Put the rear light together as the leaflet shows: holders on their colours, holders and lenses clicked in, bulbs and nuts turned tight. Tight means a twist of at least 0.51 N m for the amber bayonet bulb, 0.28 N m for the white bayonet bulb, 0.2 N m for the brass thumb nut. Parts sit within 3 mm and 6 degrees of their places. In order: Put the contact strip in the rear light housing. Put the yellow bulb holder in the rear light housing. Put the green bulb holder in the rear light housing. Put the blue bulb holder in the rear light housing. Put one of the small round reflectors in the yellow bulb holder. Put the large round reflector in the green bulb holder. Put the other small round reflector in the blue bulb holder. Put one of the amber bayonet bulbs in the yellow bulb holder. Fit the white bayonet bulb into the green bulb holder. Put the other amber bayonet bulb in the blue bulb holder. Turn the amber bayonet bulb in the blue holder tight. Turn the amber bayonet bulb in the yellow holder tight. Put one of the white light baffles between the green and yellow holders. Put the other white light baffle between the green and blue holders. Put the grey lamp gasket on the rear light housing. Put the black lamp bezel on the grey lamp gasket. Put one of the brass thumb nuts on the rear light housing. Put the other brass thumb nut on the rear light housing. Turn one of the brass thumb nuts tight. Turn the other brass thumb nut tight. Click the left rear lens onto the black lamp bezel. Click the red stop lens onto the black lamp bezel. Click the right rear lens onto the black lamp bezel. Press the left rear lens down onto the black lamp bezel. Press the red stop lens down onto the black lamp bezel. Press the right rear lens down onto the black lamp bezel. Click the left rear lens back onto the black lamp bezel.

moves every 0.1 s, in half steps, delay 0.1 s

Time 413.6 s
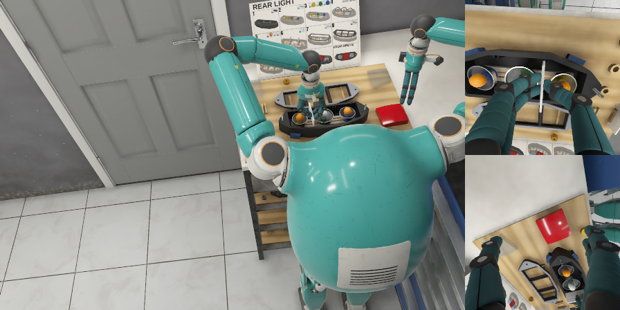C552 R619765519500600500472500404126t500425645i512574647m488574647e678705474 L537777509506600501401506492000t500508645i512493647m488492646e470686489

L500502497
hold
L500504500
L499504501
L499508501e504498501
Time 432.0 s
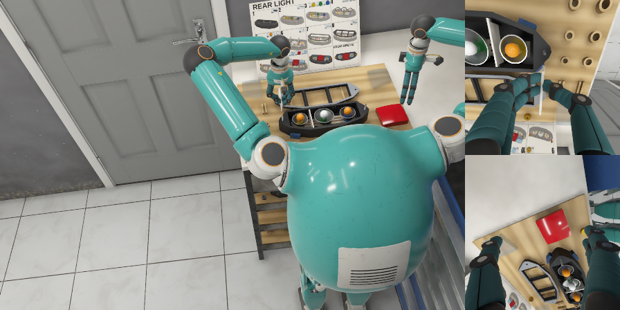C552 R619765519500600500472500404126t500425645i512574647m488574647e678705474 L514770522500600501400500494000t500507645i512492646m488492646e456685480

L597500473
L597500473
L598500471
L597498470
L595500471497500500500e584490516
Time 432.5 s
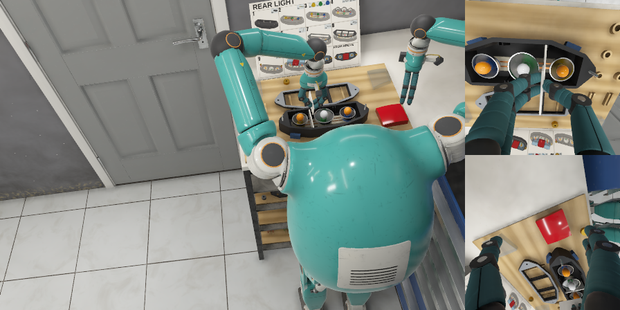C552 R619765519500600500472500404126t500425645i512574647m488574647e678705474 L541770514500600501400500494000t500507645i512492646m488492646e475683489

L594504473e598478504
L574516479e586478496
L542530487e558490497
L515530495e531498499
L501518499
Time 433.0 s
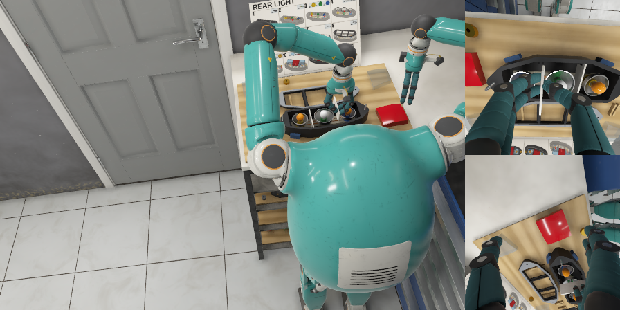C552 R619765519500600500472500404126t500425645i512574647m488574647e678705474 L560775508499600500400499494000t500507645i512492646m488492646e498679490

L500502500501500499500t500481490m500516492
hold
L500500500
hold
hold
L500500500501498496500
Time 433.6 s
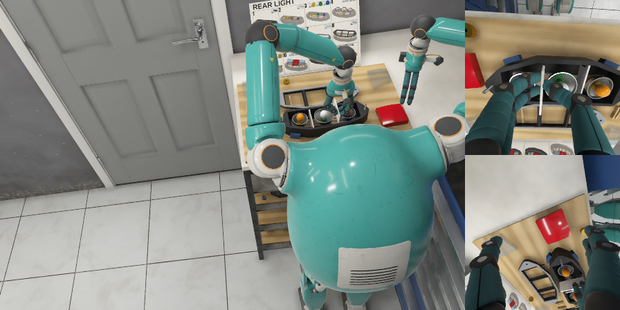C552 R619765519500600500472500404126t500425645i512574647m488574647e678705474 L560776508500600500400500494000t500507645i512492646m488492646e499679490

L501502499501498493500e500492494
L501502499501498493500
L501502499503498494500e503488491
L500502500501498496500e503492494
hold
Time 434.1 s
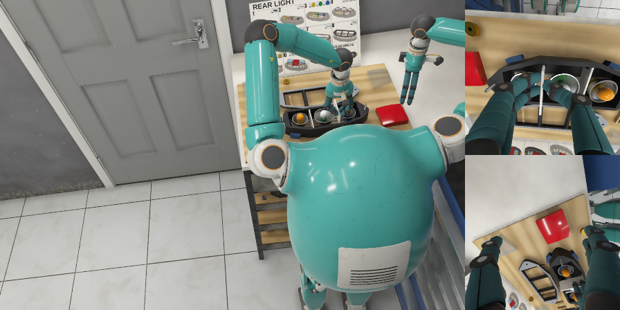C552 R619765519500600500472500404126t500425645i512574647m488574647e678705474 L560776508505600502400505492000t500507645i512492646m488492646e498677489

hold
hold
L500500500
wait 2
L500504500
L500506500499502499500e508496497
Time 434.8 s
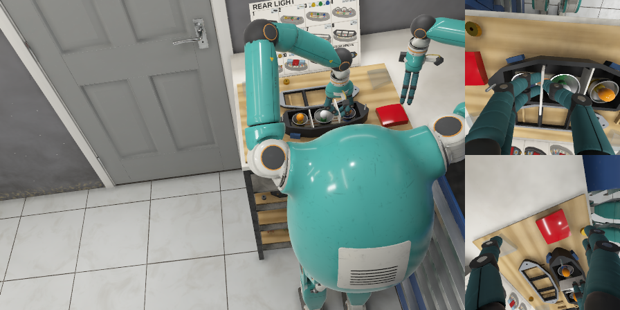C552 R619765519500600500472500404126t500425645i512574647m488574647e678705474 L560776508506600501401506492000t500507645i512492646m488492646e498676488

L500506500e511492494
L501504499e512490493
Le511488491
L500502497
L500502500e505492494
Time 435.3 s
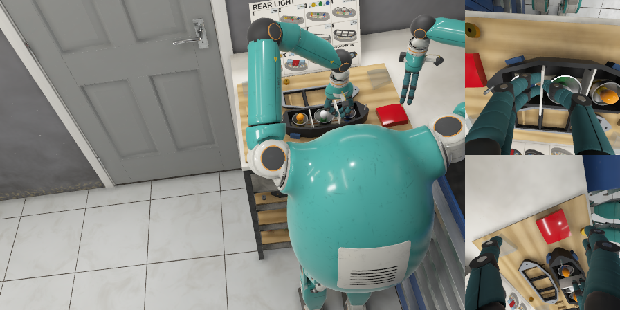C552 R619765519500600500472500404126t500425645i512574647m488574647e678705474 L560778508506600501400506493000t500507645i512492646m488492646e501675487

L499506501e511492494
L500506503e507494496
L500508500e503500500
Le503504503
hold
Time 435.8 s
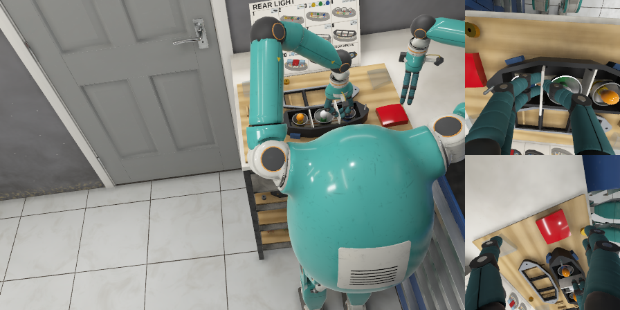C552 R619765519500600500472500404126t500425645i512574647m488574647e678705474 L560778508507600501400507493000t500507645i512492646m488492646e503673486

hold
hold
hold
hold
L499502501
L499496501
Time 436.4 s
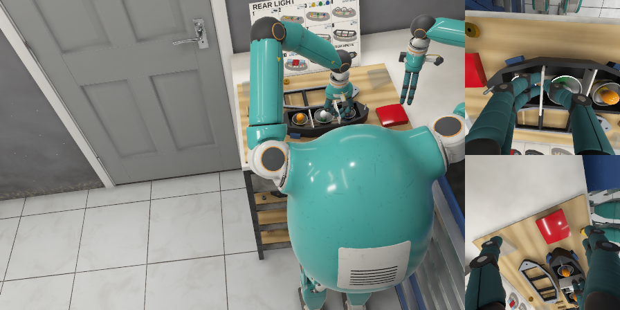C552 R619765519500600500472500404126t500425645i512574647m488574647e678705474 L561778508507600501400507493000t500507645i512492646m488492646e503673486

L500492500
L500488500
L500492500
hold
hold
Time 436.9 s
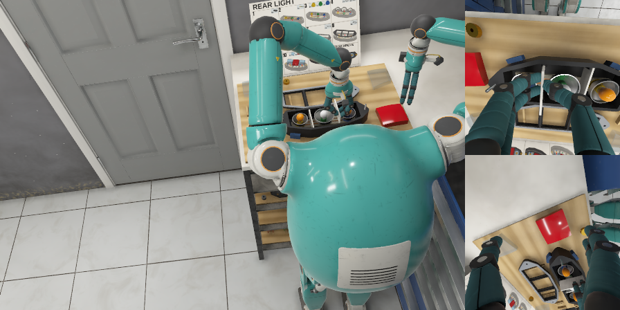C552 R619765519500600500472500404126t500425645i512574647m488574647e678705474 L560776508506600501400506493000t500507645i512492646m488492646e502673485

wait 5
L500502500
L500506500
L500506500
L500504497
hold
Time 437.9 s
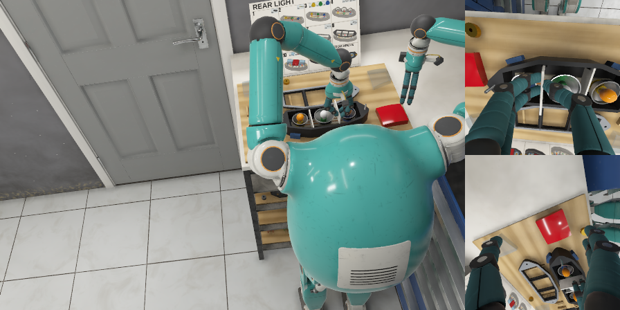C552 R619765519500600500472500404126t500425645i512574647m488574647e678705474 L560777508506600501400506493000t500507645i512492646m488492646e503673486

L500502500
L501504501
L500504503
hold
L499502501
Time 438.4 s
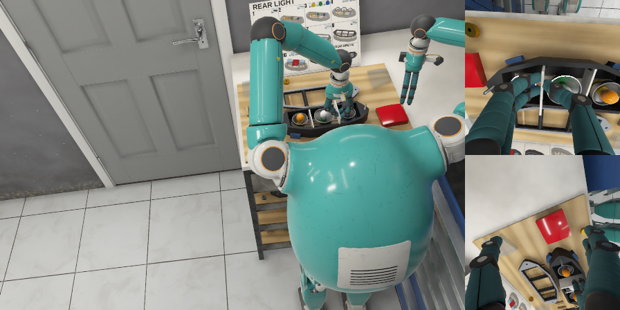C552 R619765519500600500472500404126t500425645i512574647m488574647e678705474 L560778508506600501400506493000t500507645i512492646m488492646e503673486

hold
L500502497
L501502499
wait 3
L500502500
L500504500
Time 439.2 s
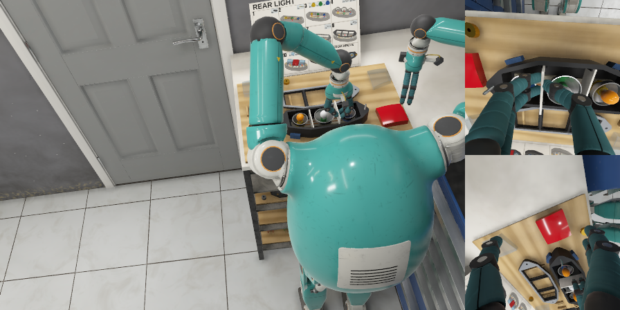C552 R619765519500600500472500404126t500425645i512574647m488574647e678705474 L560778508506600501400506493000t500507645i512492646m488492646e503673486

L500506500
hold
hold
hold
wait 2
L500498500
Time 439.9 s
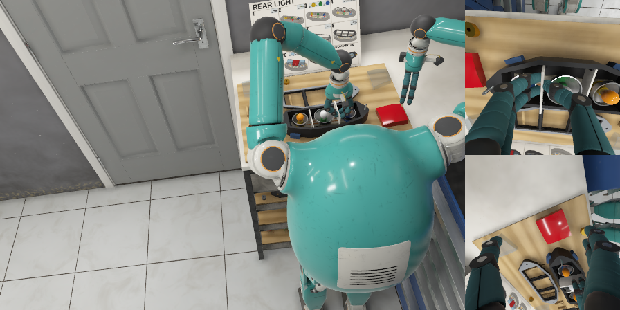C552 R619765519500600500472500404126t500425645i512574647m488574647e678705474 L560778508506600501400507493000t500507645i512492646m488492646e503674486

L500492500
L500486500
L500486500
L500490500
hold
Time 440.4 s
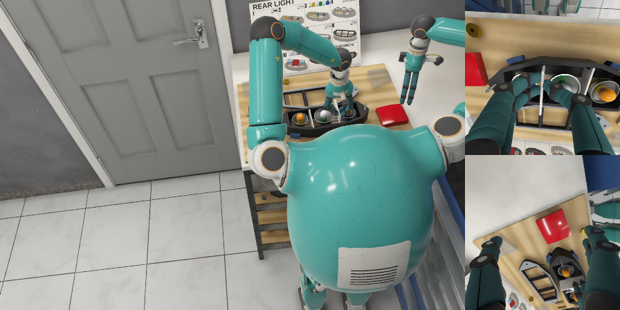C552 R619765519500600500472500404126t500425645i512574647m488574647e678705474 L560776508506600501400506493000t500507645i512492646m488492646e502673485

hold
hold
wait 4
L500506500499502499500
L500512500
L500510500
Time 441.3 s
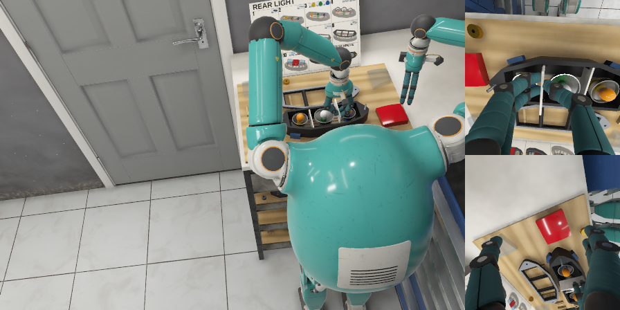C552 R619765519500600500472500404126t500425645i512574647m488574647e678705474 L560776508507600500400507493000t500507645i512492646m488492646e502673485

L500506500
L500504497
hold
L500504500
L500504503
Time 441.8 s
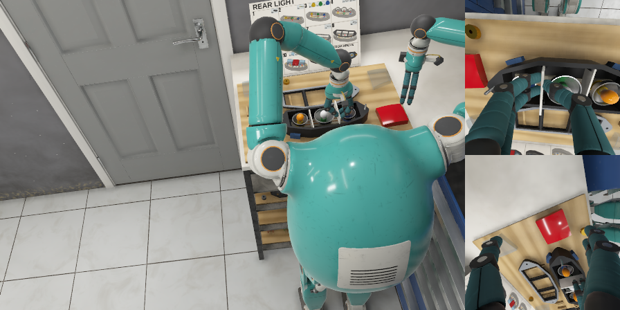C552 R619765519500600500472500404126t500425645i512574647m488574647e678705474 L560778508507600500400507493000t500507645i512492646m488492646e502673486

hold
L499502501
hold
L499502499
L501502499
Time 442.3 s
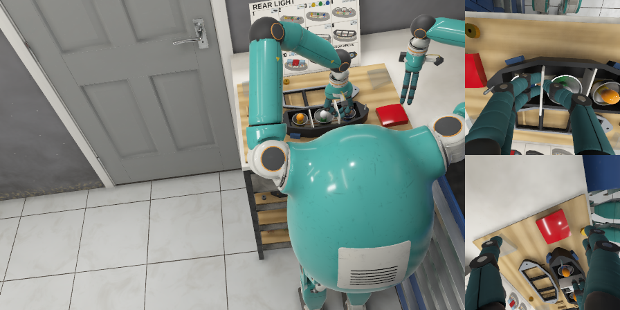C552 R619765519500600500472500404126t500425645i512574647m488574647e678705474 L560778508507600500400507494000t500507645i512492646m488492646e502674486

hold
L501502501499500501500
hold
hold
L500504500t500482491m500516492
L499506499
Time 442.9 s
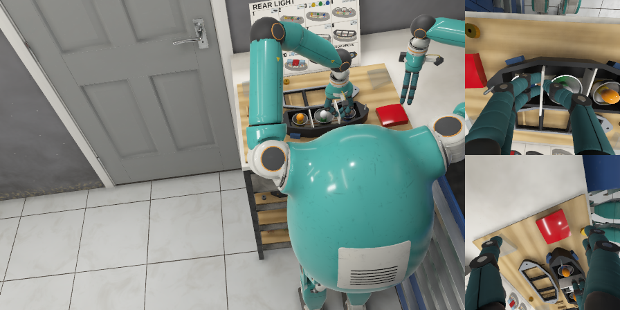C552 R619765519500600500472500404126t500425645i512574647m488574647e678705474 L561778508506600500400506493000t500507645i512492646m488492646e503674486

L499508499
hold
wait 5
L500502500
L500496500
L500492500
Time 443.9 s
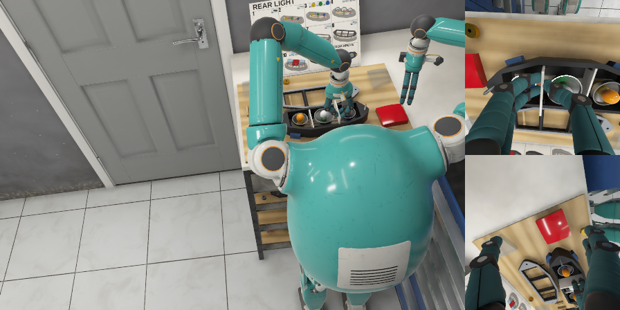C552 R619765519500600500472500404126t500425645i512574647m488574647e678705474 L560778508507600500400507493000t500508645i512492646m488492646e503674486

L500490500
hold
L500498500
hold
hold
hold
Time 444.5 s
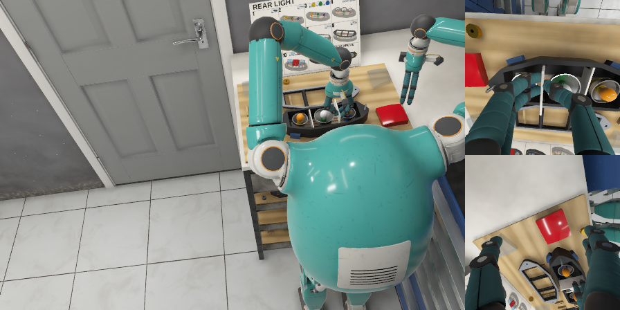C552 R619765519500600500472500404126t500425645i512574647m488574647e678705474 L560777508506600500400506493000t500508645i512492646m488492646e502673486

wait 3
L500502500
L501506499
L500506497500498500500
hold
L499502499
L500504500
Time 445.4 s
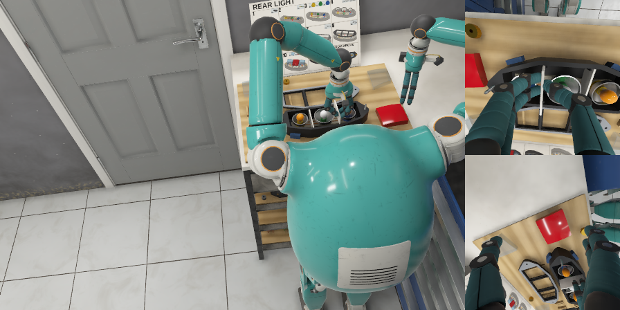C552 R619765519500600500472500404126t500425645i512574647m488574647e678705474 L560777508506600500400506493000t500508645i512492646m488492646e502673486

hold
L499502501
hold
L499502499
L501502499
L503500500
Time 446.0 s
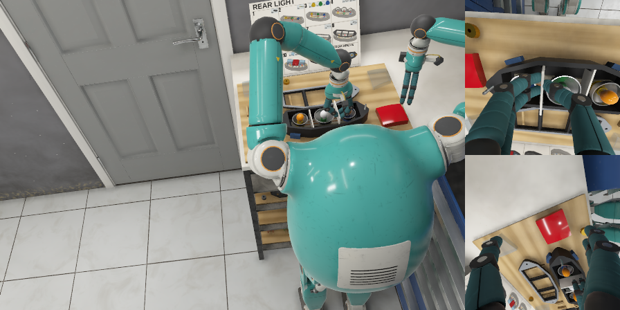C552 R619765519500600500472500404126t500425645i512574647m488574647e678705474 L560778508506600500400506493000t500508645i512492646m488492646e503674486

L504500501
hold
L500500503
hold
L499500501
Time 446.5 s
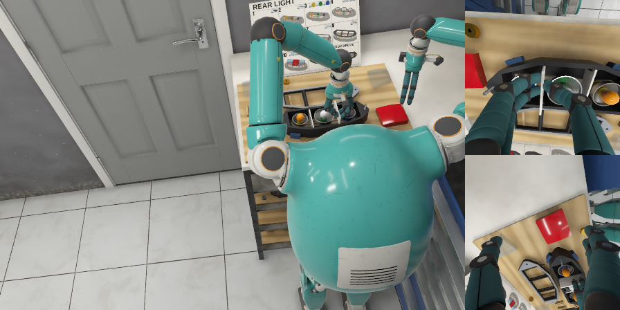C552 R619765519500600500472500404126t500425645i512574647m488574647e678705474 L561778508506600500400506493000t500508645i512492646m488492646e503674486

hold
L499500499
hold
L501502499
L501504499
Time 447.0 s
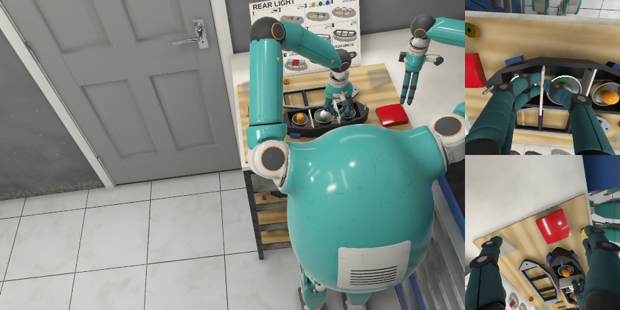C552 R619765519500600500472500404126t500425645i512574647m488574647e678705474 L560778508506600500400506493000t500508645i512492646m488492646e503674486

L500504500
hold
hold
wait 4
L500506500
L500512500
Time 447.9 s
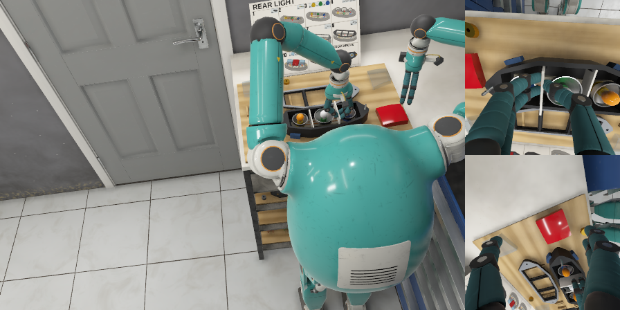C552 R619765519500600500472500404126t500425645i512574647m488574647e678705474 L560779508506600500400506493000t500508645i512492646m488492646e503674486

L500514500
L500514500
L500514500
L501512501
L501508501
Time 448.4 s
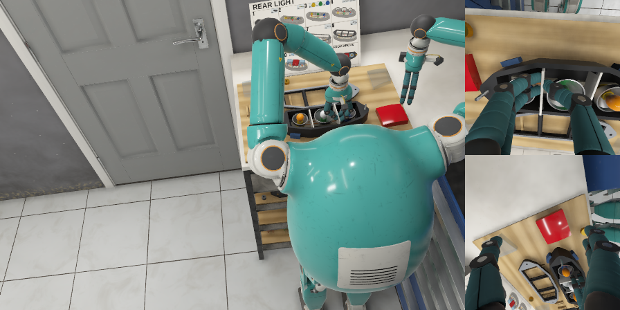C552 R619765519500600500472500404126t500425645i512574647m488574647e678705474 L560782508506600500400506493000t500508645i512492646m488492646e504676488

hold
L501500499
hold
Lt500486493i500512495m500512494
Lt500495498i500504498m500504498
Lt500501500i500499500m500499500
Lt500502500i500498500m500498500
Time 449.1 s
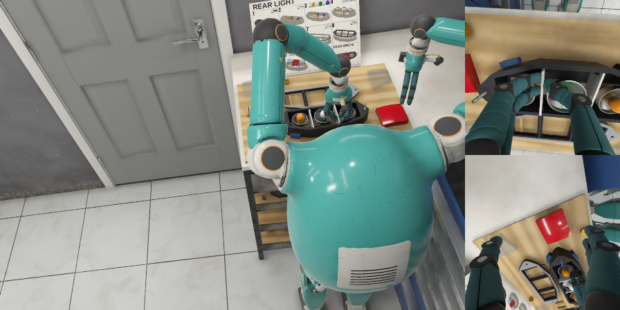C552 R619765519500600500472500404126t500425645i512574647m488574647e678705474 L560783508506600500400506493000t500508645i512492646m488492646e505676488

Lt500503500i500497500m500497500
Lt500504500i500496500m500496500
Lt500505500i500496500m500495500
Li500497500m500494501
Lt500502500i500498500m500493501
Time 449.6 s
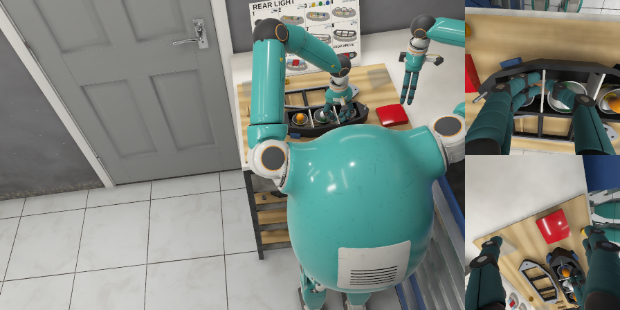C552 R619765519500600500472500404126t500425645i512574647m488574647e678705474 L561783508506600500400506493008t500513645i512488646m488489645e505676488

Lm500493502
Lt500501500m500493502
Lt500502500m500492502
Lm500492503
Lt500502501m500491503
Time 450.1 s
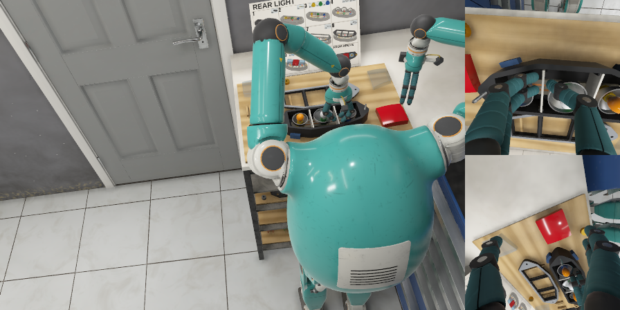C552 R619765519500600500472500404126t500425645i512574647m488574647e678705474 L560783508506600500400506492011t500515645i512486647m488488645e505676488

L501500501m500491503
L501488501m500490503
L501478501t500502501
L501472501t500501500
L501472501t500499500
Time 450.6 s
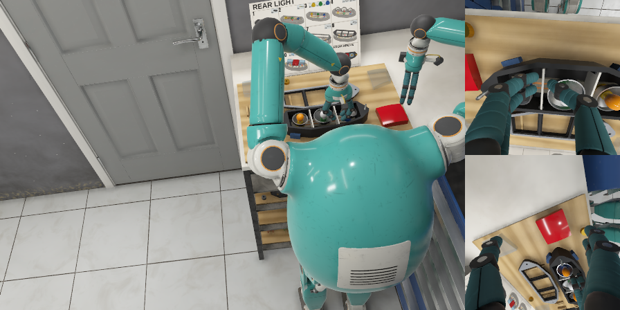C552 R619765519500600500472500404126t500425645i512574647m488574647e678705474 L560781508506600500400506492015t500516646i512486647m488482647e504675487

L500482500m500503500
L500494500m500506499
Lm500507499
Lm500505499
hold
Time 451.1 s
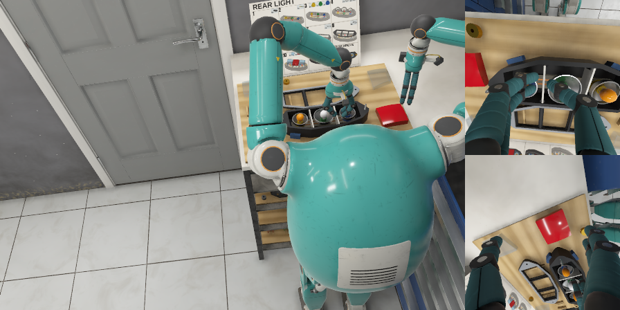C552 R619765519500600500472500404126t500425645i512574647m488574647e678705474 L561777508507600500400506493014t500515646i512486647m488483648e503673486

hold
R479504508500496500500t500501500i500499500m500499500 L479496499500504500500
R454510517500494500500 L455492502500506500500
R427514525500490500500m500499500 L431486504500508500500
R412516530500488500500e436504569 L414482501500510503500
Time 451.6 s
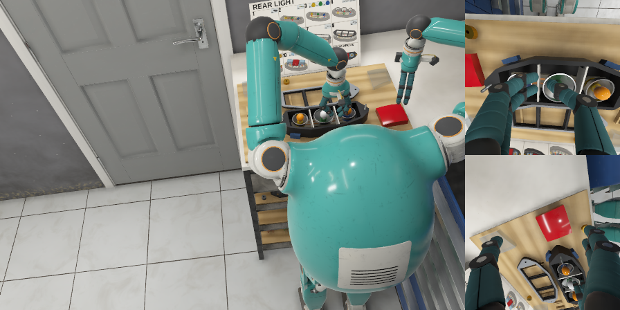C552 R615766521500600500474500403126t500426646i512573647m488574647e675706479 L556776508506600500400506495013t500515646i512486647m488485647e498672485

R405516534501488499500 L407478500500510503500
R402516534503486500500 L402478502500510503500
R401520533501486501500 L402480502500512503500
R402518534500486500500 L404478503500512503500
R402518534500486500500 L402478502500510503500
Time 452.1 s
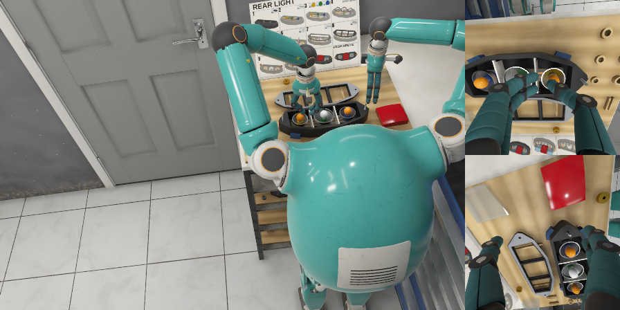C552 R589771530500600500486500401126t500426645i512573647m488573647e655709497 L531770508505600500400505505013t500515646i512486647m488485647e476669478

R402518534501488501500e408512540 L404480500500510503500e405522461
R402518534501488501500e405510531 L405480502499512501500e400536461
R404518536501486501500e402514526 L404480503499512501500e404544457
R405518534503486500500 L404478503500512503500e418538450
R410520531503488500500 L404480500500510503500e426540447
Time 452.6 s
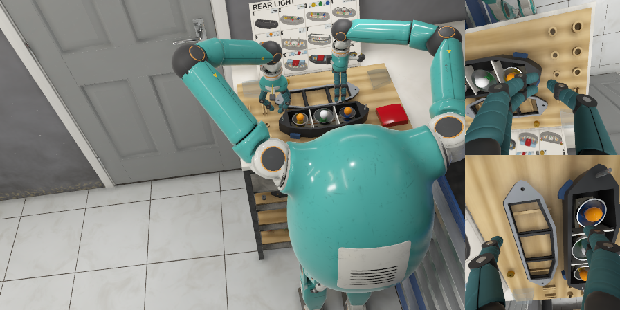C552 R562776540500600500499500400126t500426645i512573647m488573647e628713508 L504764509503600500401503516013t500515646i512486647m488485647e449676466

R434524523501490501500 L405478502500510503500e435540447
R459528514 L402480502500512503500e447534448
R483520506500498500500 L407480503502512504500
L412482503502510504500
L436498501500506503500
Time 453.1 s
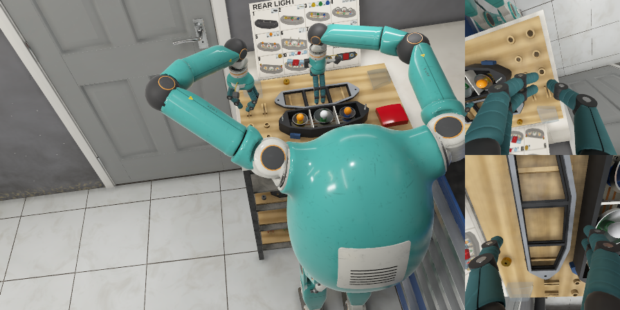C552 R546781546500600500507500400126t500426645i512573647m488573647e611718509 L477759509501600500403501526013t500515646i512486647m488485647e432686451

L460512501499504501500
L480512501
L494504500
hold
hold
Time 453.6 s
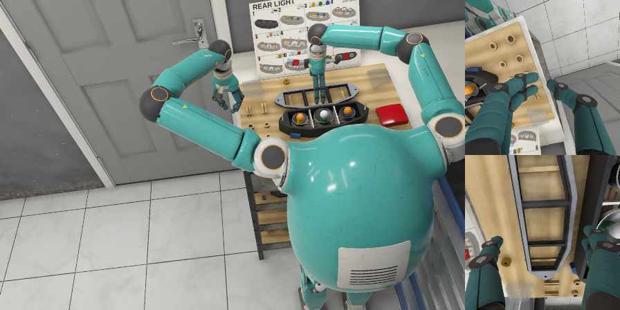C552 R546782546500600500507500400126t500426645i512573647m488573647e611718509 L466760509500600500404500529013t500515646i512486647m488485647e428689447

R503510503
R506520503
R504526501
R501528501
R500528500
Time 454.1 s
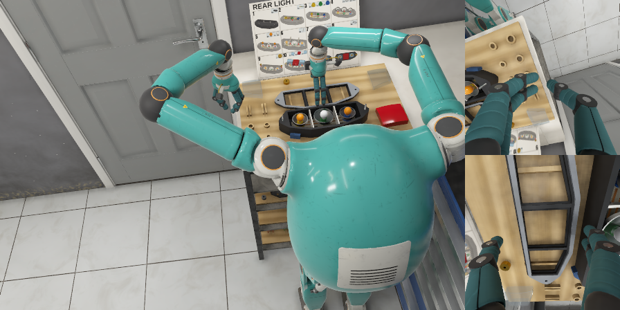C552 R547785546500600500507500400126t500426645i512573647m488573647e611720510 L467760509500600500404500529013t500515646i512486647m488485647e429689447

R500524500
R499520499
R499516499
R500508500
hold
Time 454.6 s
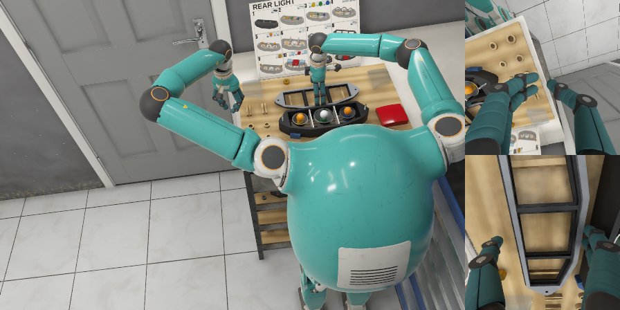C552 R547791546500600500507500400126t500426645i512573647m488573647e611723510 L467760509500600500404500529013t500515646i512486647m488485647e429689447

R500500500
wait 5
Rt500508500i500493500m500492500
Rt500512500i500489500m500488500
Rt500511500i500490500m500489500
Rt500508500i500498500m500497500
Rt500503501
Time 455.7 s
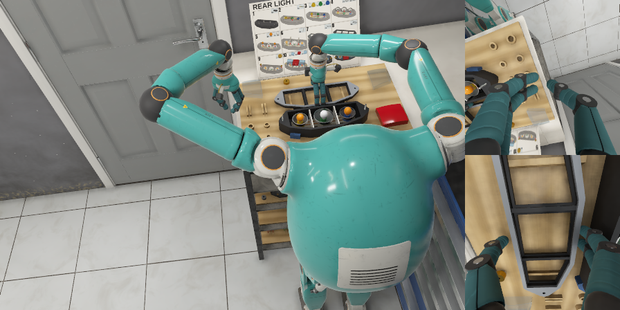C552 R547792546500600500507500400109t500437646i512563647m488563647e611723510 L467760509500600500404500529013t500515646i512486647m488485647e429689447

Rt500500502i500498501m500497501
Rt500509502i500488501m500488501
Rt500519502i500481502m500481502
Rt500520501i500483501m500482501
Rt500522500i500483501m500482501
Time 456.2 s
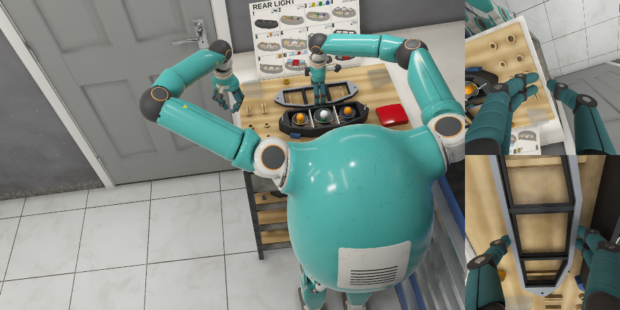C552 R547792546500600500507500400101t500441648i512559648m488559647e611723510 L467760509500600500404500529013t500515646i512486647m488485647e429689447

Rm500482501
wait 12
R500496500
R500492500
R500490500
R500490500
